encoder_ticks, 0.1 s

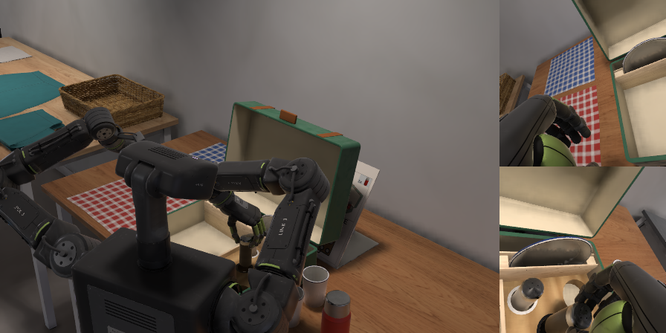R joints 120 -2 -107 92 -78 105 -32, 424 6 128, 0 0 -100, 45 -89 0, 26, tips 15 26 124, 21 68 125, 4 66 125, -13 61 121, -28 63 109. L joints 137 77 -101 119 92 -89 43, 398 330 244, -1 0 -100, -100 -1 1, 31, tips 15 -24 124, 21 -69 126, 4 -70 125, -12 -71 122, -28 -72 109. Torso joints 287. Base. Camera -748 -580 1021, 80 39 -46, 45 -89 1
3414,2029,828,3091,1155,3239,1681,26,15,26,124,21,68,125,4,66,125,-13,61,121,-28,63,109,3612,2920,899,3404,3091,1037,2532,31,15,-24,124,21,-69,126,4,-70,125,-12,-71,122,-28,-72,109,287,0,0,2048

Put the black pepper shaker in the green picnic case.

3413,2028,828,3092,1155,3239,1683,11,18,46,118,20,55,122,5,59,122,-13,61,121,-28,64,109,3612,2921,899,3404,3091,1037,2532,31,15,-23,124,21,-70,126,4,-70,125,-12,-71,122,-28,-72,110,287,0,0,2048
